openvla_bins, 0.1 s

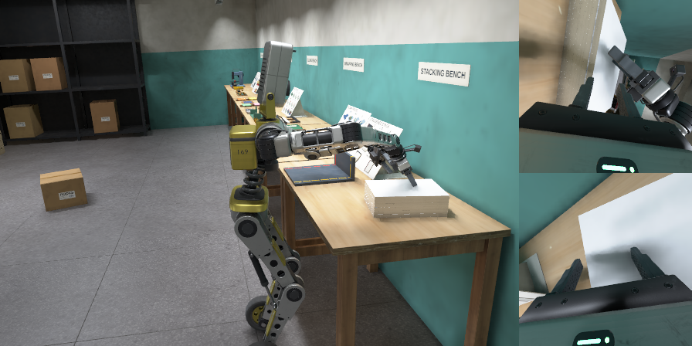R 667 20 1767, 56 71 42, -4 53 -85, 87. L 604 -26 1846, 33 66 -67, -7 -69 -72, 42. Base. Camera 700, -4 -95 -30

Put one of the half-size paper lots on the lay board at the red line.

128 128 128 130 129 128 194 132 136 119 128 128 128 97 128 128 128
